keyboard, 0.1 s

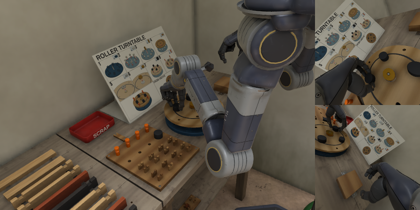R 288 479 1097, 0 100 0, -99 0 17, 42, tips 15 18 124, 24 75 125, 6 75 125, -10 40 66, -22 39 60. L 25 541 851, 0 100 0, 43 0 -91, 29, tips 19 -25 123, 24 -70 125, 2 -69 125, -10 -43 56, -22 -42 51. Base. Camera 1413, -5 53 85, 100 9 0

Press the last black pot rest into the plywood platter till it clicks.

L> r7 s1 z7 thumb -2 6 1 index 0 -5 0 middle 2 -5 0 ring 0 -1 3 little 0 0 2
